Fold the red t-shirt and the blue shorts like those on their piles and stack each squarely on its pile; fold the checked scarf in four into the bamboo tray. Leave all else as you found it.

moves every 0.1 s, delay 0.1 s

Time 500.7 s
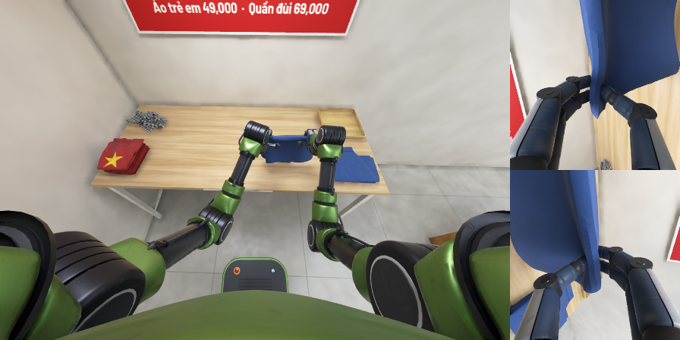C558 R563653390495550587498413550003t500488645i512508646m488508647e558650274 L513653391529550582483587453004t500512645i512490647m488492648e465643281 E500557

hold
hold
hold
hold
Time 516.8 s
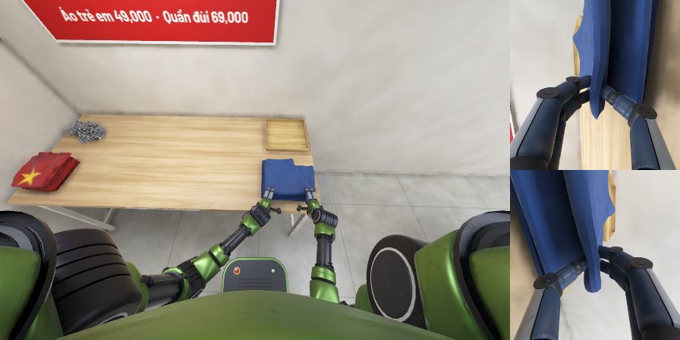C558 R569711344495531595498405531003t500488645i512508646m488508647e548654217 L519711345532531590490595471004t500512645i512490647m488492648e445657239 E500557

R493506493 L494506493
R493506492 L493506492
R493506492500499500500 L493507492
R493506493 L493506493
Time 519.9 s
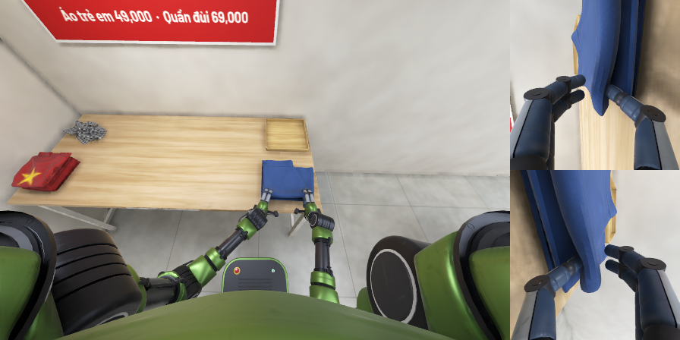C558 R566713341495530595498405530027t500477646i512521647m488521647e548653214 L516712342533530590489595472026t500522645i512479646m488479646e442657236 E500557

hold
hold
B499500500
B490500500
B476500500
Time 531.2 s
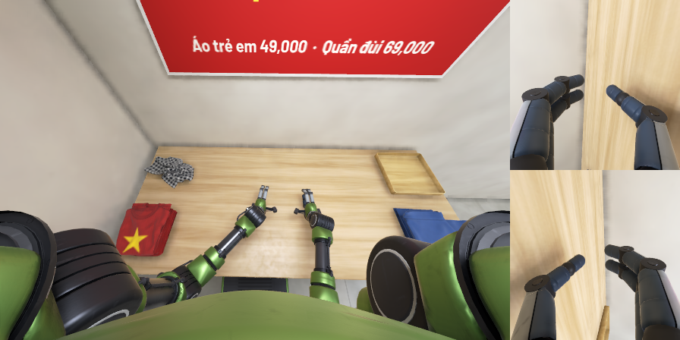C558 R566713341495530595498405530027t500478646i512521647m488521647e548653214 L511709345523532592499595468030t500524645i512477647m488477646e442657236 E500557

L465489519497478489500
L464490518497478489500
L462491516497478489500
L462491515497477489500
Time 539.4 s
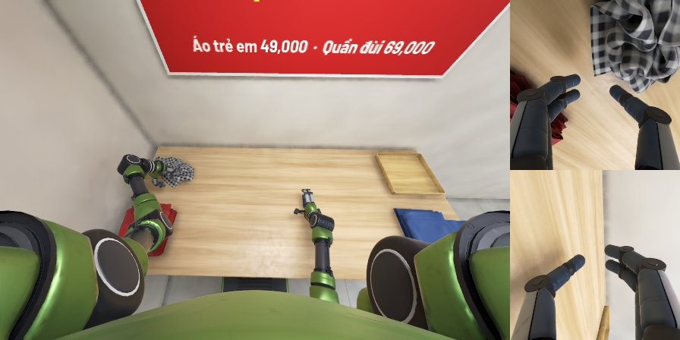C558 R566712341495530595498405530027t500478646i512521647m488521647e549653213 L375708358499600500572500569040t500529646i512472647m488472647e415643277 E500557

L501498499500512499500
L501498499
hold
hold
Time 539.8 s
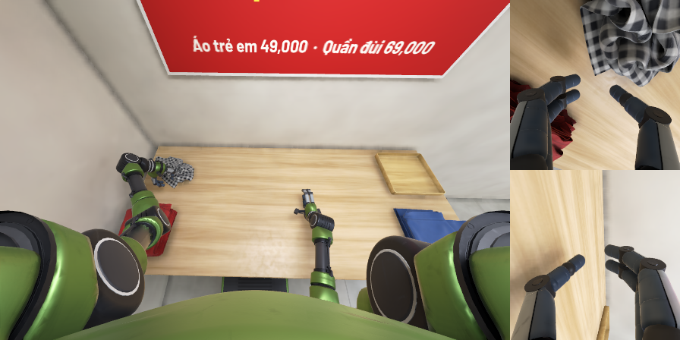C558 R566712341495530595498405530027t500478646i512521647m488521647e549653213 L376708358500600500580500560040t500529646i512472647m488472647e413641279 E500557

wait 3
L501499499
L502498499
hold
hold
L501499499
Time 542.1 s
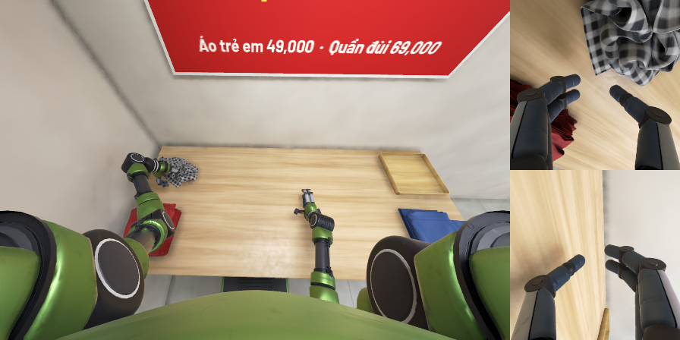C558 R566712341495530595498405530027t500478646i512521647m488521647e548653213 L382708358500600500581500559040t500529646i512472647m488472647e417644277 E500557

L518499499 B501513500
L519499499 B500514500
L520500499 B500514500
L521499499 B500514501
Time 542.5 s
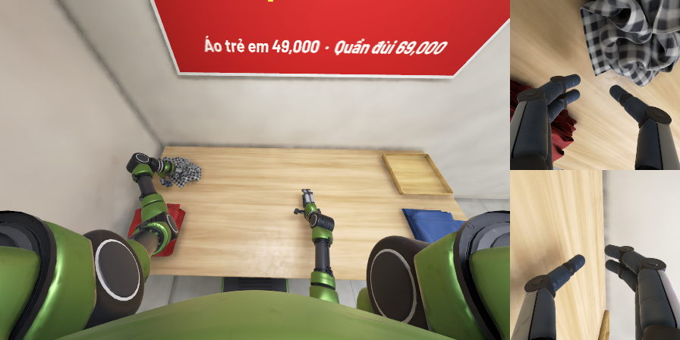C558 R566713341495530595498405530027t500478646i512521647m488521647e548653213 L387708358500600500581500559040t500529646i512472647m488472647e420645275 E500557

L522499499 B500515501
L523499499 B500516500
L523499500 B500516500
L523499499 B500516500
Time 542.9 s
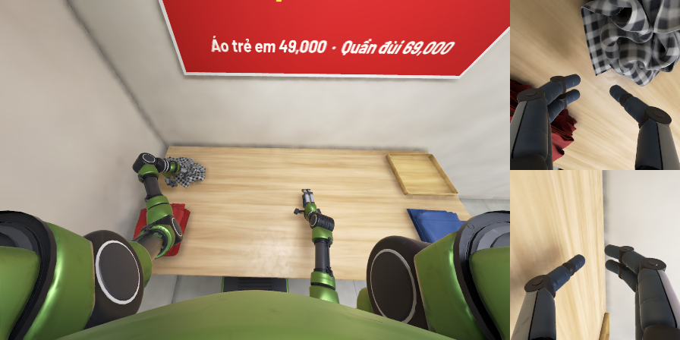C558 R566712341495530595498405530027t500478646i512521647m488521647e548653213 L394708359500600500581500559040t500529646i512472647m488472647e423647274 E500557

L524499499 B500517501
L524499499 B501517501
L524500499500501500500 B501517500
L525500499 B500517500
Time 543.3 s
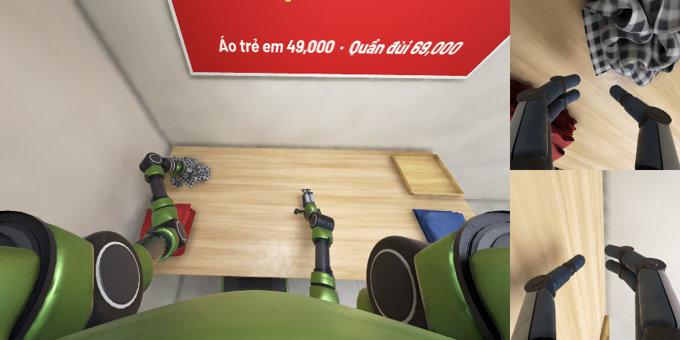C558 R566712341495530595498405530027t500478646i512521647m488521647e548653213 L401708359500600500581500559040t500529646i512472647m488472647e427649271 E500557

L525499499 B500517500
L525498499 B500517501
L524499499 B500517501
L524499499 B500517500
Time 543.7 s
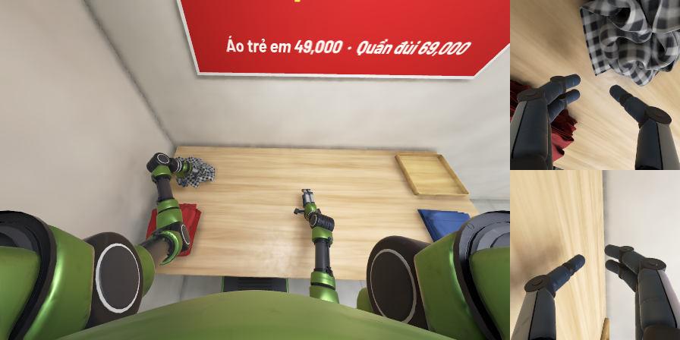C558 R566712341495530595498405530027t500478646i512521647m488521647e548653213 L409708359500600500581500559040t500529646i512472647m488472647e430650269 E500557

L524499499 B500517500
L524500499 B500516500
L523499499 B500516500
L523499499 B501515500
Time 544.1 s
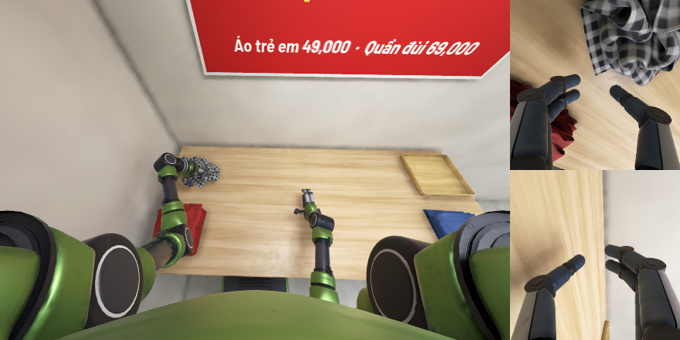C558 R566712341495530595498405530027t500478646i512521647m488521647e549653213 L417708359500600500581500559040t500529646i512472647m488472647e433651268 E500557

L522499499 B501515501
L521500499 B500514501
L520500499 B500514500
L519499498 B500513500
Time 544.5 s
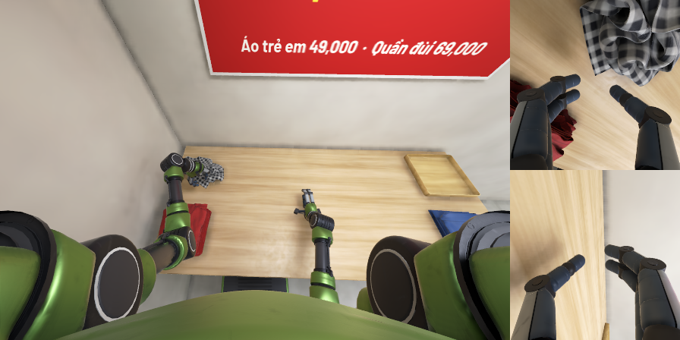C558 R566712341495530595498405530027t500478646i512521647m488521647e548653213 L424708359500600500581500558040t500529646i512472647m488472647e436652266 E500557

L518499499 B500512500
L517499499 B500511500
L516499500 B500510500
L514499499 B500510501
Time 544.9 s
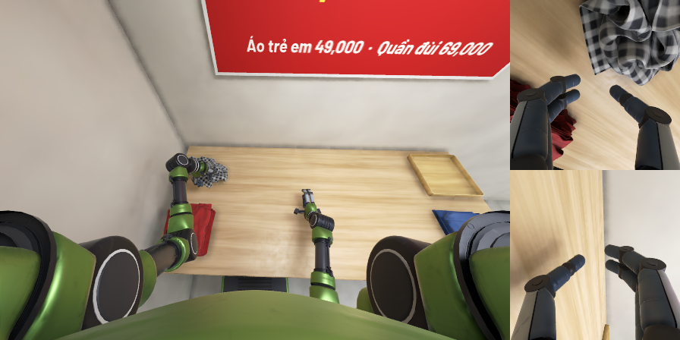C558 R566712341495530595498405530027t500478646i512521647m488521647e549653213 L430708359500600500581500559040t500529646i512472647m488472647e438652265 E500557

L513499499 B500509501
L512499499 B500508500
L510499499 B500506500
L509499499 B500505500
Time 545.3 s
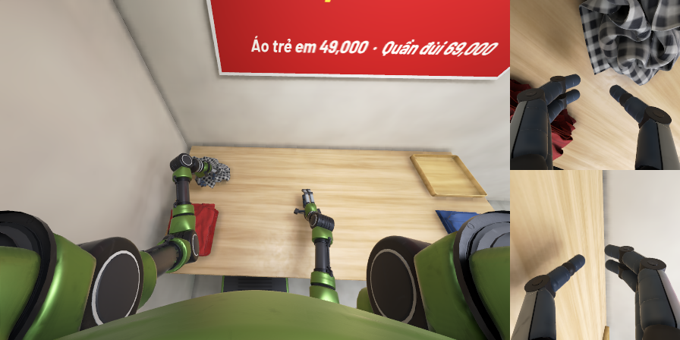C558 R566712341495530595498405530027t500478646i512521647m488521647e549653213 L434708359500600500581500559040t500529646i512472647m488472647e439653264 E500557

L508499499 B500504500
L507499499 B500504500
hold
L503499499 B500501500
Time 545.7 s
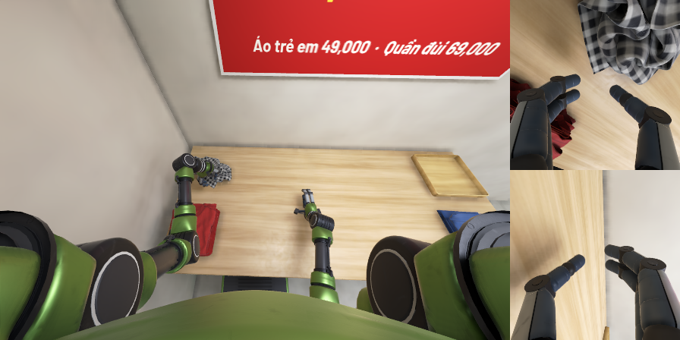C558 R566712341495530595498405530027t500478646i512521647m488521647e548653213 L436708359500600500581500559040t500529646i512472647m488472647e439653264 E500557

hold
hold
hold
hold
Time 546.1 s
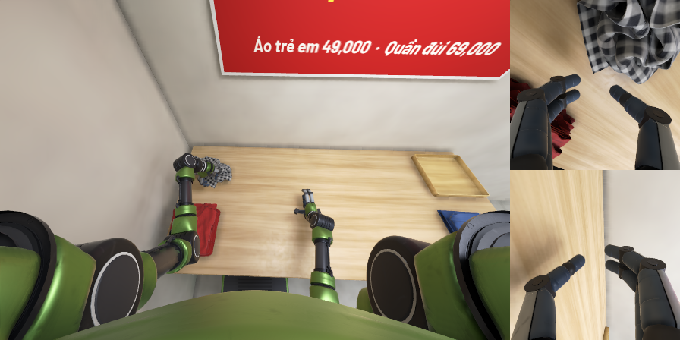C558 R566712341495530595498405530027t500478646i512521647m488521647e548653213 L437708359500600500581500559040t500529646i512472647m488472647e439653264 E500557

hold
L499499499500503500500
L498499500500506500500
L496499501500510500500
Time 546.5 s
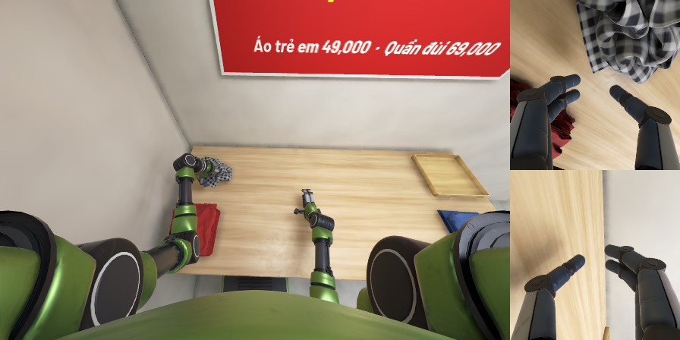C558 R566712341495530595498405530027t500478646i512521647m488521647e548653213 L437708359500600500582500557040t500529646i512472647m488472647e439653264 E500557

L495500501500514500500
L493500501500518500500
L493500502500521500500
L492500503500522500500
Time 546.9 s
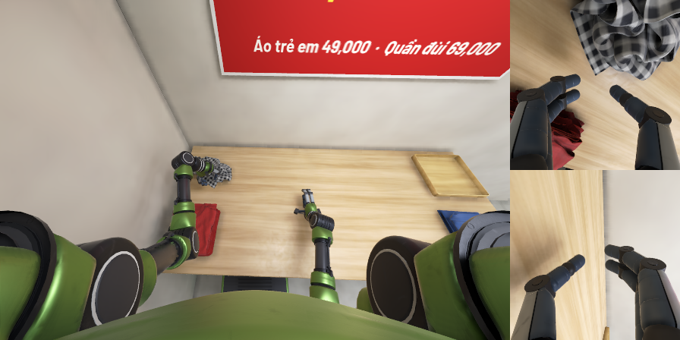C558 R566712341495530595498405530027t500478646i512521647m488521647e548653213 L435708360500600500590500544040t500529646i512472647m488472647e438652267 E500557

L492500502500523500500
L492500502500523500500
L493501502500524500500
L494501503500524500500
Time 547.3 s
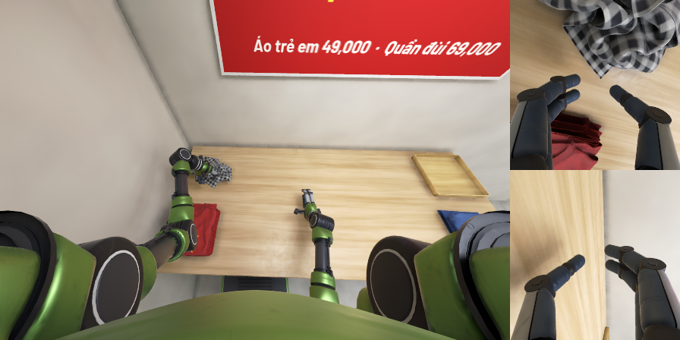C558 R566712341495530595498405530027t500478646i512521647m488521647e548653213 L433708361500600500598500520040t500529646i512472647m488472647e436650272 E500557

L494501502500524500500
L494501502500523500500
L495502502500523500500
L495503502499523500500
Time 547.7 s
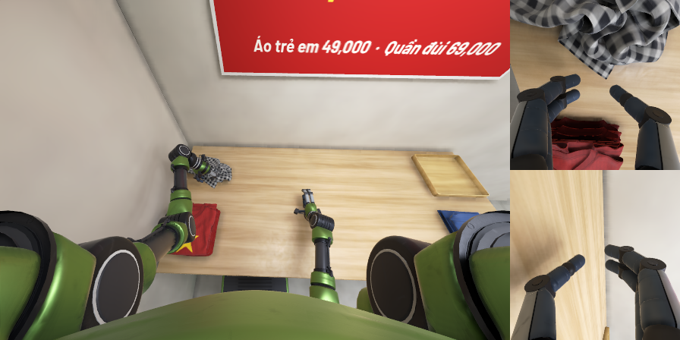C558 R566712341495530595498405530027t500478646i512521647m488521647e548653213 L431709362500600501600500494040t500529646i512472647m488472647e434647278 E500557

L496505502499524500500
L496507502499524500500
L496508502500524500500
L497509502500522500500
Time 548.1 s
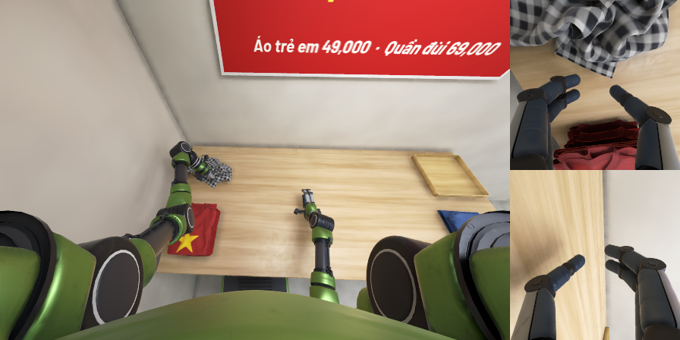C558 R566712341495530595498405530027t500478646i512521647m488521647e548653213 L429711362500600500595500468040t500529646i512472647m488472647e433644284 E500557

L498509501500519500500
L498508501500515500500
L499506500500512500500
hold
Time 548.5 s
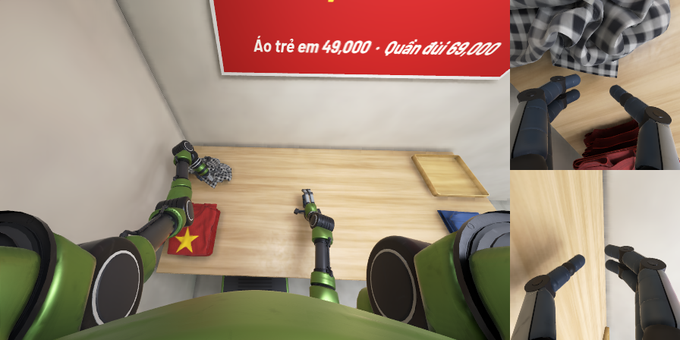C558 R566712341495530595498405530027t500478646i512521647m488521647e548653213 L428714363500600500586500449040t500529646i512472647m488472647e432640289 E500557

hold
L500500499
hold
hold
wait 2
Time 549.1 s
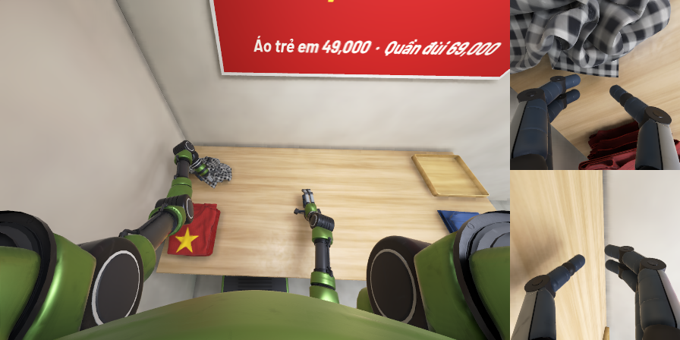C558 R566712341495530595498405530027t500478646i512521647m488521647e548653213 L428715363500600500584500445040t500529646i512472647m488472647e432639291 E500557

L501501499
L502504500500501500500
L503508500
L504511501
L504514502501502501500
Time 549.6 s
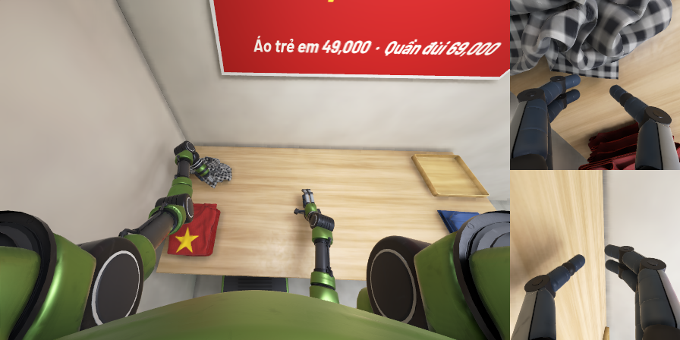C558 R566712341495530595498405530027t500478646i512521647m488521647e548653213 L429717364500600500583500445040t500529646i512472647m488472647e432639292 E500557

L504516502
L504517502
L504515503
L503512503
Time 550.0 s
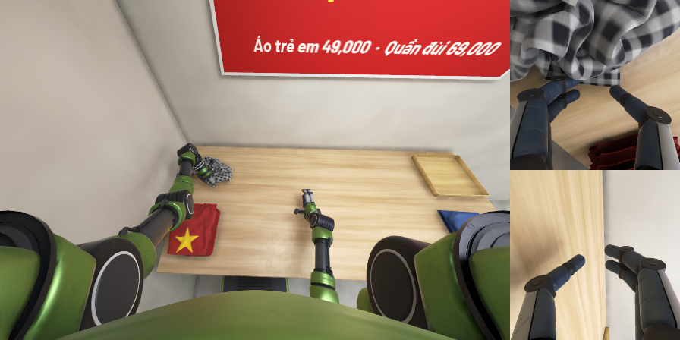C558 R566712341495530595498405530027t500478646i512521647m488521647e548653213 L430722364499600500582501443040t500529646i512472647m488472647e432637294 E500557

L502509502
hold
hold
hold
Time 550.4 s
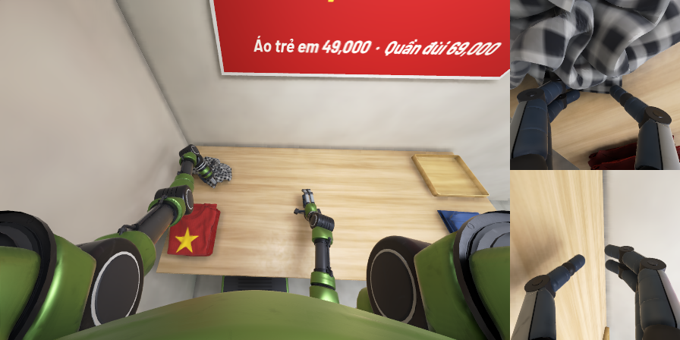C558 R566712341495530595498405530027t500478646i512521647m488521647e548653213 L430725365499600500582501443040t500529646i512472647m488472647e432634297 E500557

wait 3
L500500499
L500501499
L500502499
L501503499
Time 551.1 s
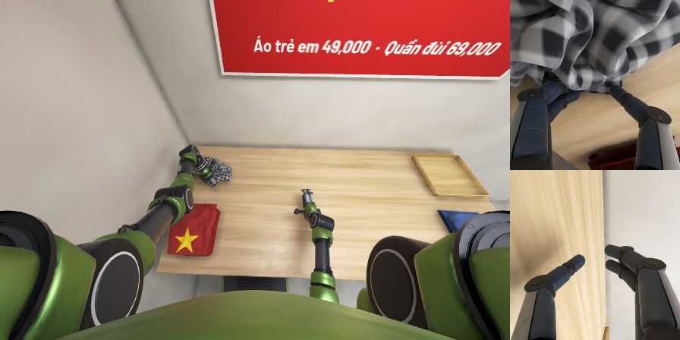C558 R566712341495530595498405530027t500478646i512521647m488521647e548653213 L430725366499600501582501443040t500529646i512472647m488472647e432634298 E500557

hold
hold
L500501499500500500500
hold
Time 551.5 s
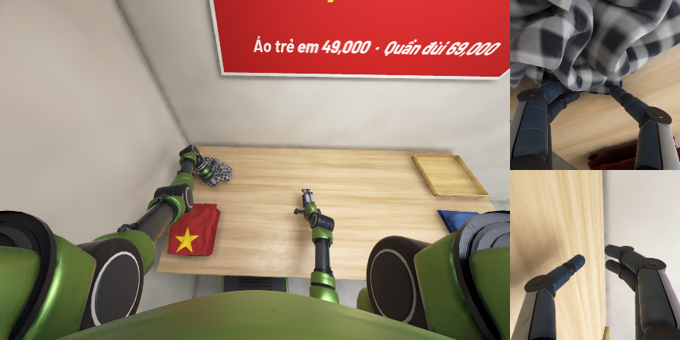C558 R566712341495530595498405530027t500478646i512521647m488521647e548653213 L430726366500600500582501443040t500529645i512472647m488472646e432634299 E500557

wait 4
Lt500496499i500503499m500503499
Lt500485496i500512497m500512497
Lt500475491i500519494m500519494
L500501499t500476490i500520494m500519494
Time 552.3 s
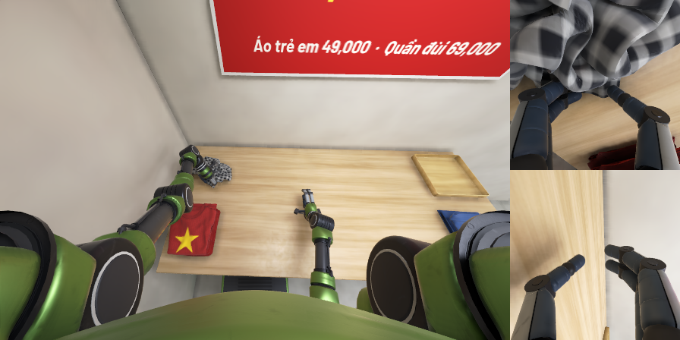C558 R566712341495530595498405530027t500478646i512521647m488521647e548653213 L430726366500600500582500443027t500522643i512478645m488478645e432633299 E500557

Lt500487495i500512497m500512497
L501500499t500500502i500503501m500503501
L501501499t500506505i500497503m500498503
L501502499t500507505i500496503m500496503
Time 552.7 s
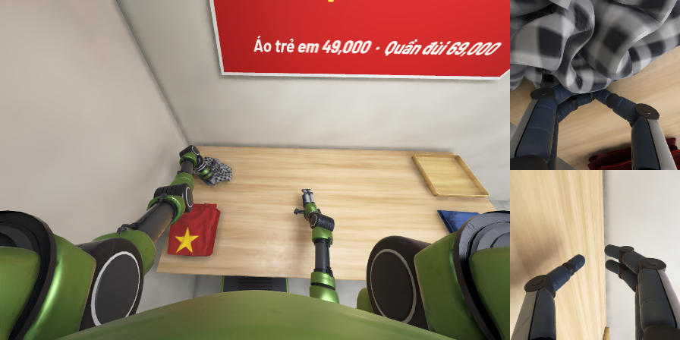C558 R566712341495530595498405530027t500478646i512521647m488521647e548653213 L430726365500600500582500443000t500507639i512491642m488490642e432633299 E500557

L500502499t500506504m500496503
L500503498t500505503i500496503m500496503
L500503498m500496503
L500503498i500496502
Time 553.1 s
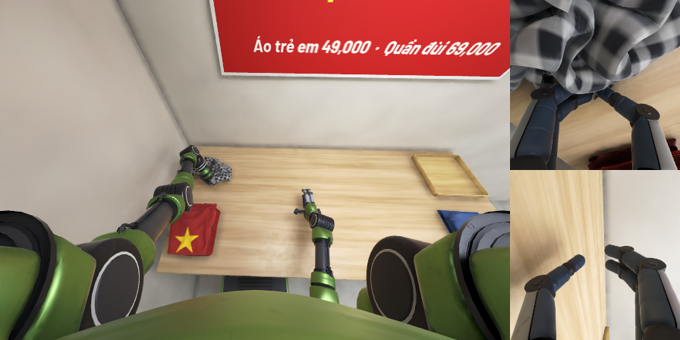C558 R566712341495530595498405530027t500478646i512521647m488521647e548653213 L430726366500600501582501443005t500511642i512489644m488489644e432633300 E500557

L500502498t500505502m500495502
Lt500508503i500492502m500492502
Lt500511503i500489502m500489502
Lt500511503i500489502m500489502
Lt500512502i500490502m500490502
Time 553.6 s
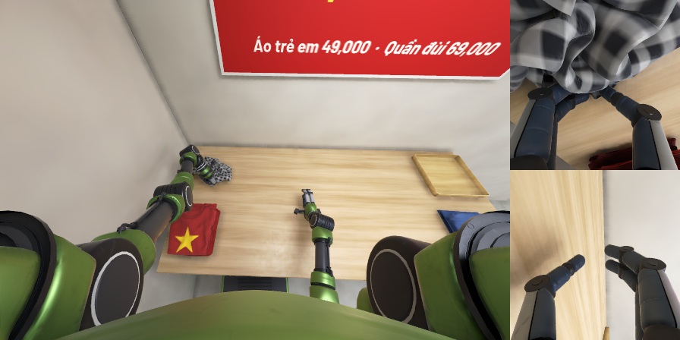C558 R566712341495530595498405530027t500478646i512521647m488521647e548653213 L430726366500600501582501443015t500516644i512483645m488484645e432633300 E500557

L500502496t500511502i500492501m500491501
Lt500510502i500493501m500492501
Lt500509502i500494501m500493501
Lt500498500i500503500m500502500
